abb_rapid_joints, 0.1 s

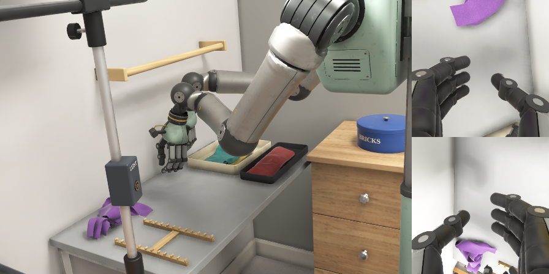R joints 40 -3 -10 59 -48 -75 -138, 711 -57 886, 30 17 -94, -90 -27 -34, 28, tips 0 -23 145, 23 22 147, 0 22 146, -23 22 146. L joints 34 -1 -44 74 58 -94 147, 641 84 883, 30 16 -94, 92 -30 24, 28, tips 0 24 145, 23 -22 147, 0 -22 146, -23 -22 146. Torso joints 815. Base. Camera -262 1088 1393, 56 -77 -31, -82 -56 -9
T_ROB_R: MoveAbsJ [40.3,-2.8,-10.2,59.5,-48.2,-75.2,-138.2], vmax, fine, tool0;
T_ROB_R: g_MoveTo 28.0;
T_ROB_R: Set_thumb [0.0,-23.4,145.0];
T_ROB_R: Set_index [23.0,22.0,146.6];
T_ROB_R: Set_middle [0.0,22.2,146.4];
T_ROB_R: Set_ring [-23.0,21.8,146.5];
T_ROB_L: MoveAbsJ [34.1,-0.9,-44.0,73.7,58.0,-94.4,146.7], vmax, fine, tool0;
T_ROB_L: g_MoveTo 27.8;
T_ROB_L: Set_thumb [0.0,23.8,144.7];
T_ROB_L: Set_index [23.0,-22.1,146.7];
T_ROB_L: Set_middle [0.0,-21.7,146.4];
T_ROB_L: Set_ring [-23.0,-22.0,146.5];
Set_torso [815.2];
Set_base [0.0,0.0,0.0];

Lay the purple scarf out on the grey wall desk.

T_ROB_R: MoveAbsJ [40.3,-2.8,-10.1,59.6,-48.3,-75.1,-138.2], vmax, fine, tool0;
T_ROB_R: g_MoveTo 29.1;
T_ROB_R: Set_thumb [0.0,-24.0,144.4];
T_ROB_R: Set_index [23.0,22.6,146.4];
T_ROB_R: Set_middle [0.0,22.7,146.5];
T_ROB_R: Set_ring [-23.0,21.3,146.4];
T_ROB_L: MoveAbsJ [34.2,-1.0,-44.1,73.5,58.0,-94.4,146.8], vmax, fine, tool0;
T_ROB_L: Set_thumb [0.0,24.1,145.0];
T_ROB_L: Set_index [23.0,-21.6,146.7];
T_ROB_L: Set_middle [0.0,-21.6,146.4];
T_ROB_L: Set_ring [-23.0,-21.9,147.0];
Set_base [0.0,0.0,0.9];
